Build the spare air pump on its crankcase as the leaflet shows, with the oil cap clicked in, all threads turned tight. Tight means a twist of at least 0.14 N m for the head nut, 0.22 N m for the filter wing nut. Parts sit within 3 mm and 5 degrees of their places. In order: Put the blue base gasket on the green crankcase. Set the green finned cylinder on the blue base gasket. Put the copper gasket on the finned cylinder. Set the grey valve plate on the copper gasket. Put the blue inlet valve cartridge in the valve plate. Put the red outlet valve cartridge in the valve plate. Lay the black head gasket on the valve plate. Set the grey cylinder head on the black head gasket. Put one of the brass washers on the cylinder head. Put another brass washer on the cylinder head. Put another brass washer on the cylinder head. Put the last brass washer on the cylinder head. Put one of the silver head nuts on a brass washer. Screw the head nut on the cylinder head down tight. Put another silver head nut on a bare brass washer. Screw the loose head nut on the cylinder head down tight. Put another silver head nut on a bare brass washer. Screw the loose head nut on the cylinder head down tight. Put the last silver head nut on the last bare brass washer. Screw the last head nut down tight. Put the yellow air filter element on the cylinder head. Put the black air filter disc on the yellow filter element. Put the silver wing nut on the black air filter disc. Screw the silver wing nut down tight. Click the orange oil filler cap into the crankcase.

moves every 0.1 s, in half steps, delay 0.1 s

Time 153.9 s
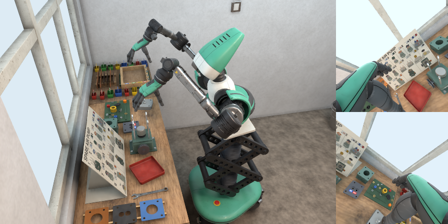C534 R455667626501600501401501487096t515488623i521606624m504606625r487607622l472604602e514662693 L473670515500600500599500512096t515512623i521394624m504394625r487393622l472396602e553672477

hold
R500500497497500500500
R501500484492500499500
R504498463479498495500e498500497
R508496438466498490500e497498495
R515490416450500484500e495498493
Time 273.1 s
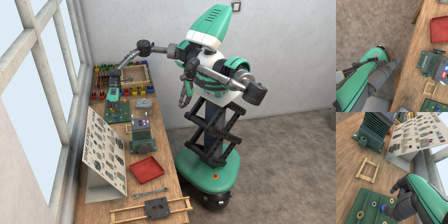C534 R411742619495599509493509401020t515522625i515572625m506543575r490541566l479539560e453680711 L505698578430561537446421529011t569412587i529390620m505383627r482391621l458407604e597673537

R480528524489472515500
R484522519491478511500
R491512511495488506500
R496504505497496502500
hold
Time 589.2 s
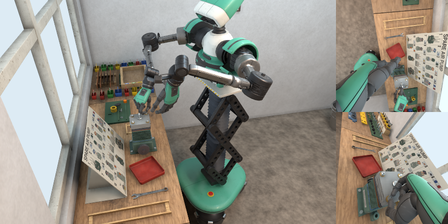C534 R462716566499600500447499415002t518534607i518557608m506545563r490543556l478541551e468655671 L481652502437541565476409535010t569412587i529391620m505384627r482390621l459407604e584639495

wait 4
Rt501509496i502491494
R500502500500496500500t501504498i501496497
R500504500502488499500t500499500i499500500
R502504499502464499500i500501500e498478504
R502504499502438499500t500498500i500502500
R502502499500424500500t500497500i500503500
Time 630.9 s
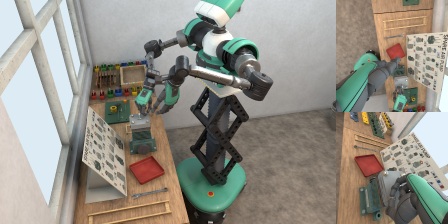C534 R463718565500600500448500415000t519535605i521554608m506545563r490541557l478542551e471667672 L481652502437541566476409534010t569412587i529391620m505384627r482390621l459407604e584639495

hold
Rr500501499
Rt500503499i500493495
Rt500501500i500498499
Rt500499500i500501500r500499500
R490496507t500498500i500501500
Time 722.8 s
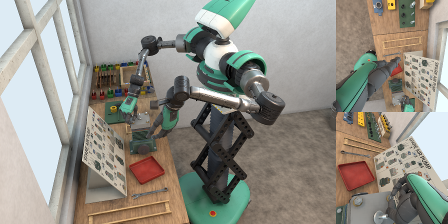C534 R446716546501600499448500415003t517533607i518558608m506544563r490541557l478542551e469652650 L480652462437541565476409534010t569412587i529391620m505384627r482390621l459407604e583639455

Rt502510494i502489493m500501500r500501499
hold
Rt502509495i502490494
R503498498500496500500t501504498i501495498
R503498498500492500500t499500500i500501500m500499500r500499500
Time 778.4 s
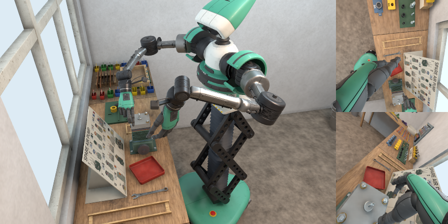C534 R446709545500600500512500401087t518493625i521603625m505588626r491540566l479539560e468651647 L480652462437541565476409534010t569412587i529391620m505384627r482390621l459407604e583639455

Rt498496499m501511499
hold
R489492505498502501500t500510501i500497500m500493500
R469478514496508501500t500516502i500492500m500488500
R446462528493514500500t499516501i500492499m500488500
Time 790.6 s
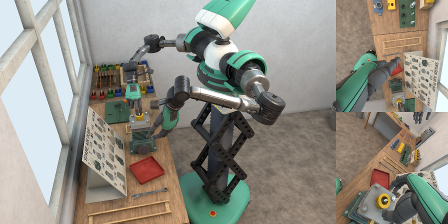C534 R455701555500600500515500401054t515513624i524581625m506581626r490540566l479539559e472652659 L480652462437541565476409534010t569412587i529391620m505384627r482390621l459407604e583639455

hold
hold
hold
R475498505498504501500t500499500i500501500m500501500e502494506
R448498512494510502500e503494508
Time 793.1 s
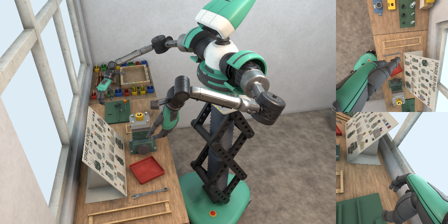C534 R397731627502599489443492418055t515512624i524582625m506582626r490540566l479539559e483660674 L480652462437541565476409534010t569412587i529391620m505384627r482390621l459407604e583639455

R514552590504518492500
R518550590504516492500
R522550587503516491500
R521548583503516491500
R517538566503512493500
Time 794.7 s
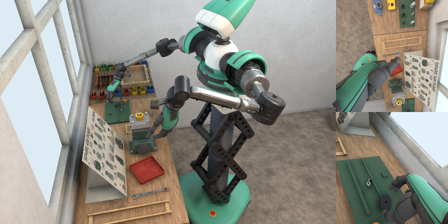C534 R404750660510599492427502432055t515512624i524582625m506582626r490540566l479539559e490667679 L480652462437541565476409534010t569412587i529391620m505384627r482390621l459407604e583639455

Re510524498
Re508526494
Re510528493
Re509530492
R501500502e509530489
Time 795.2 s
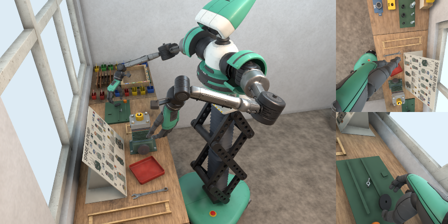C534 R404750660510599492427502432055t515512624i524582625m506582626r490540566l479539559e493675677 L480652462437541565476409534010t569412587i529391620m505384627r482390621l459407604e583639455

Re507530485
Re507532483
Re505534479
R498500501e504532478
Re502530474
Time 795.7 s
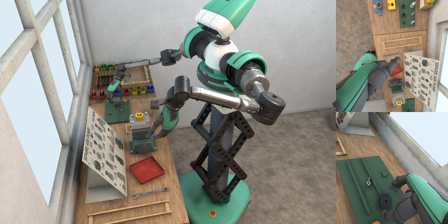C534 R404750660510599492427502432055t515512624i524582625m506582626r490540566l479539559e495684672 L480652462437541565476409534010t569412587i529391620m505384627r482390621l459407604e583639455

R501500502e501530470
Re499528467
Re496526463
R500500500502500499500e494524463
Re493520461
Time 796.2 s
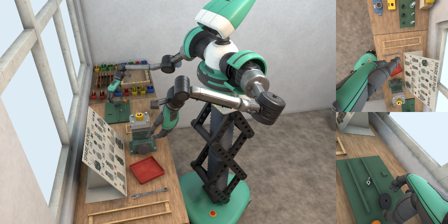C534 R404750660510599492427502432055t515512624i524582625m506582626r490540566l479539559e495691663 L480652462437541565476409534010t569412587i529391620m505384627r482390621l459407604e583639455

hold
hold
hold
R500518497500498500500
R498536494
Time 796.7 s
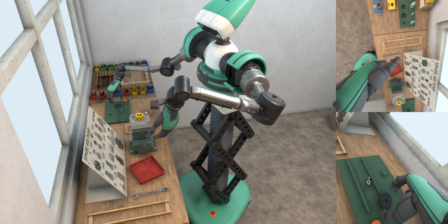C534 R404750660510599492427502432055t515512624i524582625m506582626r490540566l479539559e494693660 L480652462437541565476409534010t569412587i529391620m505384627r482390621l459407604e583639455

R498538494498498501500
R499528498
R500516500
hold
Rm500501500
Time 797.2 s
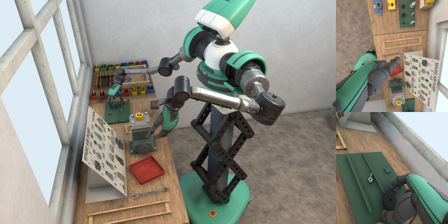C534 R403757659510599492428501431055t515512624i524582625m506582625r490540566l479539559e491691658 L480652461437541565476409534010t569412587i529391620m505384627r482390621l459407604e583639455

hold
Rt500503500i500497500m500497500
Rt500505500i500495500m500492500
Ri500495500m500490500
Rt500504500i500495500m500495500
Rt500504500i500495500m500496500
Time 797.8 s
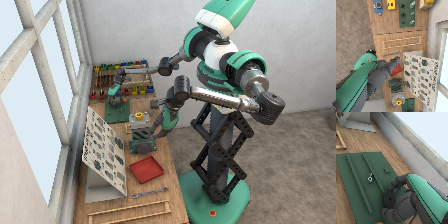C534 R403757659509599492428501431044t515516624i524576625m506574625r490540566l479539559e491691658 L480652461437541565476409534010t569412587i529391620m505384627r482390621l459407604e583639455

hold
Rt500501500i500501500m500499500
Rt500505499i500499500m500497500r500500499l500500499
Rt500509498i499497499m500496499r500500497l501500497
Rt500510498m500495499
Rt500510498i499495499m500492498r500500497
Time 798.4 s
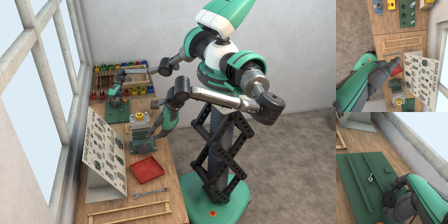C534 R403757659509599492428501431040t516519624i524573625m506574625r490540565l479539558e491691658 L480652462437541565476409534010t569412587i529391620m505384627r482390621l459407604e583639455

R500500500t500510499m500492499r500500497l500500498
R500494500l500500498
R501486502m500493499r500500497l500500498
R501478502t500509499i500497500m500495499r500500497l501501498
R500468500t500507499i500498500m500496499l500501498
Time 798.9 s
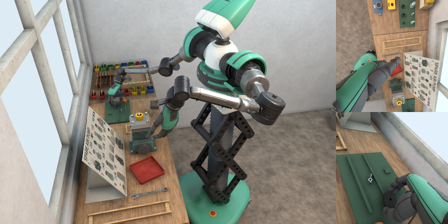C534 R403755659510599492428502431039t515519624i523572625m506573625r491540559l479540554e492692659 L480652462437541565476409534010t569412587i529391620m505384627r482390621l459407604e583639455

R500464500r499501498l500501498
R500476500
R500492500l500501499
Rr500501499l500501499
hold
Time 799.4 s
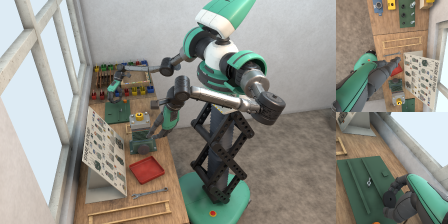C534 R403750659510599492428502431039t515519624i523573625m506573625r490541557l478541552e493692660 L480652462437541565476409534010t569412587i529391620m505384627r482390621l459407604e583639455

R502496499
R504474492e508510497
R509450484
R513424476501498502500
R517408471
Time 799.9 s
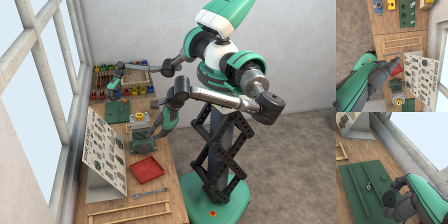C534 R405740656509599492428501430039t515519624i523573625m506573625r490542557l478542552e497695661 L480652462437541565476409534010t569412587i529391620m505384627r482390621l459407604e583640455

R517402469501498502500t500509499i500497500m500494498r500501499
R516400467t500510498
R516400467501498502500t501511498i500496499m500493498
R518402463t501512498i500495499m500492498
R525412451501498502500
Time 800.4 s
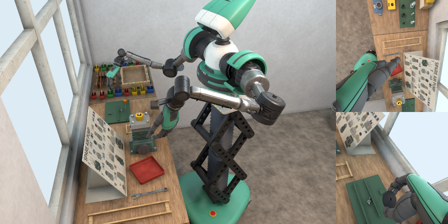C534 R409714647507600494429501429038t516519624i524572625m506573625r490543556l478542551e499695663 L480652462437541565476409534010t569412587i529391620m505384627r482390621l459407604e583640455

R531428437502498503500t500512498
R540454421503496505500
R546476412503496505500e519528475
R547492406503496505500
R546498405502496506500
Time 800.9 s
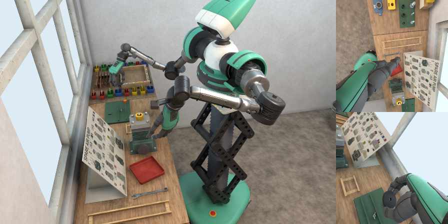C534 R420703626502600498431500427038t516519624i524572625m506573625r490543556l478542551e502700658 L480652462437541565476409534010t569412587i529391620m505384627r482390621l459407604e583639455

R547500404502494506500
R549500405505494507500
R549500405505496507500
R549500405502496506500e512518468
R547500406502496506500e508516465
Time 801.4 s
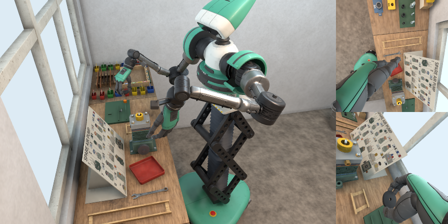C534 R433703600496600501435498424038t516519624i524572625m506573625r490543556l478542551e507706651 L480652462437541565476409534010t569412587i529391620m505384627r482390621l459407604e583639455

R547500404505494507500t500510498m500493498e503512466
R547498404505494507500t501511498
R547498406502496506500t501510498
R546498409502496506500t500509499i499497500m499494499
R545500410503496505500
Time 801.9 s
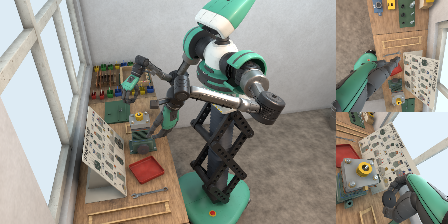C534 R445703575490599505438497422038t516519624i524572625m506573625r490543556l478542551e506708642 L480652462437541565476409534010t569412587i529391620m505384627r482390621l459407604e583639455

R541500415503496505500
R540500421502496506500m500494498
R533498436501496504500
R526498453502496503500
R514500475501498502500t500508499m500495499r500500501
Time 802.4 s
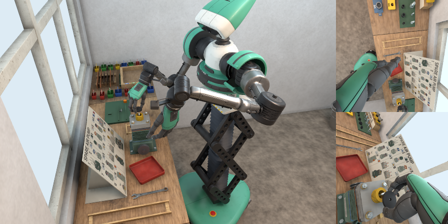C534 R454703557486599507441497420038t516519624i524572625m506572625r490543556l478542551e504708633 L480652461437541565476409534010t569412587i529391620m505384627r482390621l459407604e583639455

R504500492
Rl500500501
Ri500498500
R500500500
R501504494
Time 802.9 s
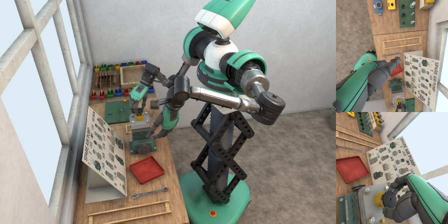C534 R455703555485599507441497419039t516519625i524572626m506573625r490542557l478542552e504708631 L480652462437541565476409534010t569412587i529391620m505384627r482390621l459407604e583639455

R500508490t499507499l501499500
R500512493r500500501l501499501
R500512497t499506499m501496498
R501508502
Rt500506499r500499501l500500501
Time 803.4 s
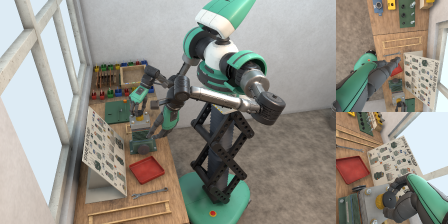C534 R455706553485599507441497419039t515518624i524572626m506573625r490542558l479541553e505709631 L480652462437541565476409534010t569412587i529391620m505384627r482390621l459407604e583639455

Rt500508499m500495499
Rt501509499i499497499l500500499
Rm499494499r500501499
R500504500t501509499r500501498
R500508500l500501499
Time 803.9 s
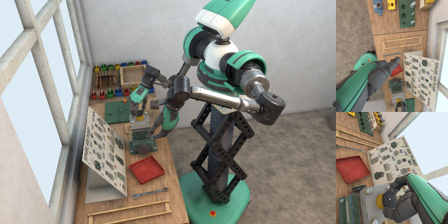C534 R455706554485599507441497419039t516519624i523572625m506572625r490542558l478541552e505709631 L480652462437541565476409534010t569412587i529391620m505384627r482390621l459407604e583639455

R500510500
R500510500
hold
R500502500
hold
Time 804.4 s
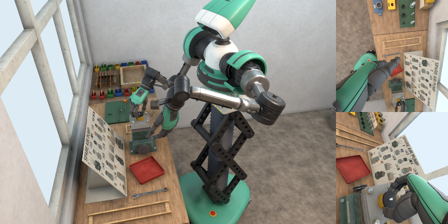C534 R455708554485599507441497419040t516517625i523573626m506573626r490542557l478542552e506709632 L480652462437541565476409534010t569412587i529391620m505384627r482390621l459407604e583639455

hold
Rt500505500i500499500m500497500
Rt500499500i500500501m500499500
Ri500501500m500501500
Rt500498500i500502500m500502500
Rt500498500i500503500m500503500
Rt500497500i500503500m500503500
Rt500493500i500509500m500508500r500498502l500499501
Rt500495500r500499504l501498505
Rm500506500
Rr500500502l500499502
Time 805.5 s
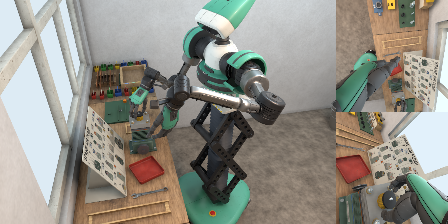C534 R455708554485599507441497419056t515511625i523582626m506582626r490541560l478540555e506709632 L480652462437541565476409534010t569412587i529391620m505384627r482390621l459407604e583639455

Rr500500502l500500502
hold
R501490502r500500502
R501476502r500500502l500500502
R500462500
R500456500r500500502e483492473
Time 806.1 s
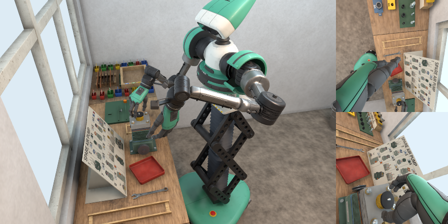C534 R455704554485599507441497419058t515510625i523583626m506583626r490541564l478540559e504708630 L480652462437541565476409534010t569412587i529391620m505384627r482390621l459407604e583639455

R502462499e486492476
hold
R500494500r500499501
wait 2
Rt500499500i500501500m500499500
Rt499495501i498507501m500488496
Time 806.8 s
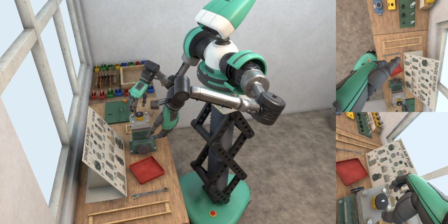C534 R456699554485599507441497419058t515510625i523583626m506583626r490540566l478540559e502707627 L480652462437541565476409534010t569412587i529391620m505384627r482390621l459407604e583639455

Rt499487500i495515500m499470480
Rt500482499i494519499m500464462
Rt501483498i494515497m501474459
hold
hold
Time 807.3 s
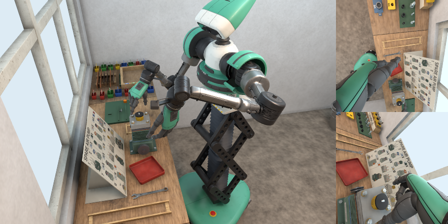C534 R456699554485599507441497419070t515489623i516605624m506544581r490540566l478540559e502707627 L480652462437541565476409534010t569412587i529391620m505384627r482390621l459407604e583639455

Rm500499494
Rm500500495
R495506511500504500500t500509501i500489502
R486518529499512498500t499515501i499483500
R477530550497522500500t499515499i499484496
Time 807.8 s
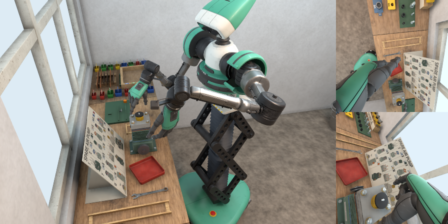C534 R455700555485599507439497421063t516493624i515599625m506543574r490540566l478540559e503708628 L480652461437541565476409534010t569412587i529391620m505384627r482390621l459407604e583639455

R467540572497530500500t500512494i500488489
R462546582496534498500t500511487i501488484
R462550585496534498500t501511485i501489488
R462550585496534498500t501509488i501490493
R459550585496536498500t501511493i501491498
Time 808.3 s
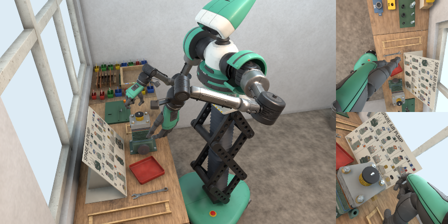C534 R446712575489599507419496441030t516514610i516576609m506543574r490540566l478540559e512711640 L480652462437541565476409534010t569412587i529391620m505384627r482390621l459407604e583639455

R459550585497536500500t501510498i501489500
R462552585497536500500t501512499i501489500
R462550585496534498500t501508500i501495500
R462550585496534498500i501496500
R462550585497536500500t500503500i500499500
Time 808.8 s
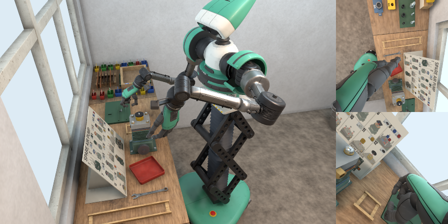C534 R434727600494600505404496473008t517530607i518563608m506543574r490540566l478540559e523712650 L480652462437541565476409534010t569412587i529391620m505384627r482390621l459407604e583639455

R462550585499536498500t499496499i500496499r500500499l501500500
R461550583498536497500t500498500i500499500r499500500l501499501
R461550583496534498500t500503500
R461550583497534500500t501502499i500499499l500499500
R462550585497536500500t501501500i500501500
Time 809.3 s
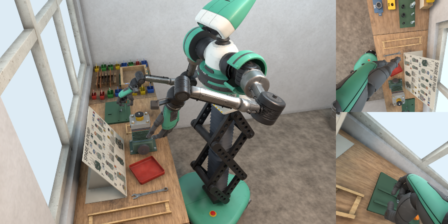C534 R424739620498600503400498503007t517530607i518561608m506543574r490540566l479539560e526713651 L480652462437541565476409534010t569412587i529391620m505384627r482390621l459407604e583639455

R462548582497536500500i500500499
R464548581497534500500t500502499i500498499m500500499r500500499l500501499
R467544572497530500500t500501500i500500501m500501500r501500500l500501500
R473532555497524500500t500501500i500499500
R484520536499516498500t500501501i500501501m500500501r500500501
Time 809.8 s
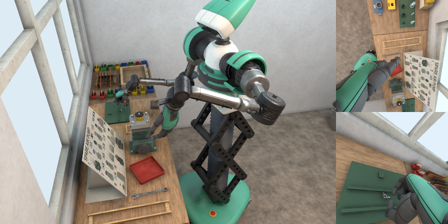C534 R414752642500600500406500534005t518532606i518560608m506544574r490540566l478539559e521712649 L480652462437541565476409534010t569412587i529391620m505384627r482390621l459407604e583639455

R491508516
hold
R502498499
hold
hold
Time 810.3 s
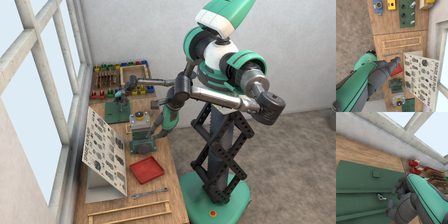C534 R413753644501600500407501537004t518533607i518561608m506543574r490540566l478539559e520712649 L480652462437541565476409534010t569412587i529391620m505384627r482390621l459407604e583639455

R498510497500492500500
R497520495500486500500
R498528497500490500500
R498530497498494501500
R499526498
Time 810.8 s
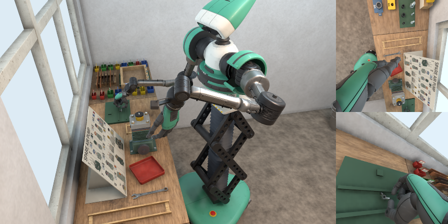C534 R413759644501600499405501530004t518533607i518561608m506543574r490540566l478539559e521712649 L480652462437541565476409534010t569412587i529391620m505384627r482390621l459407604e583639455

R500518500
hold
R500502500
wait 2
Rt499505500i500495500
hold
